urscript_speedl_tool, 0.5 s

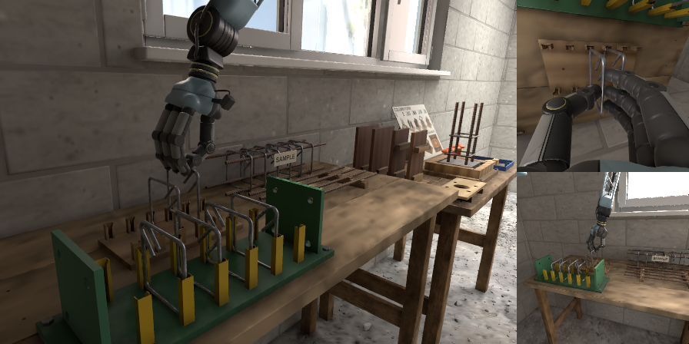R -155 172 721, -22 95 -22, -67 -31 -68, 1, tips 0 -13 176, 30 11 178, 0 11 178, -30 12 178. Camera 318, 0 25 97, 100 -2 0

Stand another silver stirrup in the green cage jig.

speedl(in_tool([0.004, 0.067, -0.191, 0.00, 0.00, 0.00]), a=5)
rq_move(255)
set_thumb([0.000, 0.000, 0.000])
set_index([0.000, 0.000, 0.000])
set_middle([0.000, 0.000, 0.000])
set_ring([0.000, 0.000, 0.000])
